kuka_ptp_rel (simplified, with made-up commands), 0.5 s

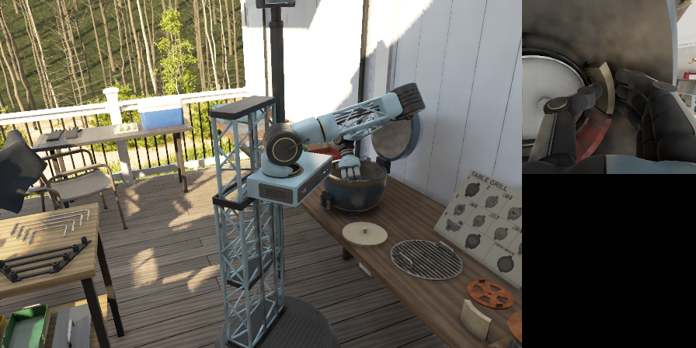R joints -37 74 61 118 -73 96 -139, 223 409 120, 40 -53 -75, 12 -78 62, 22, tips 0 -24 176, 30 19 177, 0 22 178, -30 20 178. Torso joints 614. Base. Camera 691 -1177 894, -49 78 -38, 86 51 -5

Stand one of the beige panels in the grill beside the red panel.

PTP_REL {A1 0.13, A2 -0.64, A3 0.73, A4 0.27, A5 0.17, A6 -0.34, A7 0.19}
GRIP(19.3)
SET_thumb({thumb_x 0.0, thumb_y 1.1, thumb_z -0.4})
SET_index({index_x 0.0, index_y 1.9, index_z 0.0})
SET_ring({ring_x 0.0, ring_y 1.5, ring_z 0.2})
